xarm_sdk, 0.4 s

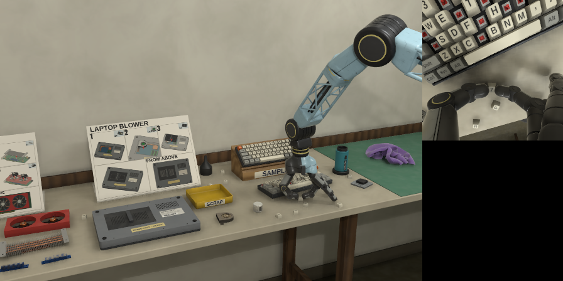R 731 -367 10, -4 -2 -100, -95 -31 5, 10, tips 0 -19 158, 30 118 163, 0 14 160, -30 118 163. Base. Camera 534 1180 744, 32 -90 -31, -94 -33 -2
arm.set_servo_cartesian([731.4, -366.7, 10.4, 177.4, -0.5, -71.9])
arm.set_gripper_position(57)
arm.move_thumb(0.0, -19.3, 157.7)
arm.move_index(30.3, 117.5, 163.0)
arm.move_middle(0.0, 14.1, 159.9)
arm.move_ring(-30.3, 117.5, 163.0)
base.move(0.0, 0.0, 0.0)

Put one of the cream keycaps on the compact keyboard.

arm.set_servo_cartesian([744.7, -396.2, 49.1, 177.4, -0.6, -66.1])
arm.set_gripper_position(36)
arm.move_thumb(0.0, -18.1, 157.2)
arm.move_index(30.3, 113.5, 166.0)
arm.move_middle(0.0, 12.5, 159.2)
arm.move_ring(-30.3, 113.5, 166.0)
